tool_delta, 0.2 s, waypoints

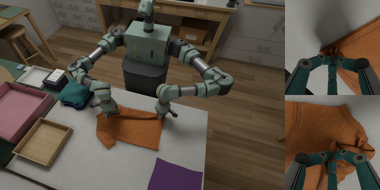R -197 808 447, 0 100 1, 30 -1 95, 3, tips 0 -10 143, 8 5 143, -8 4 143. L 115 828 444, 0 100 0, -29 0 -96, 2, tips 0 9 143, 7 -4 143, -8 -5 143. Base. Camera 863, 0 81 59, 100 0 0

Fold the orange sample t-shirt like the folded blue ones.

R496494507500500500517t500521487i473485477m527485478 L500503502500500500521t500479486i473515477m527516477 B500500500
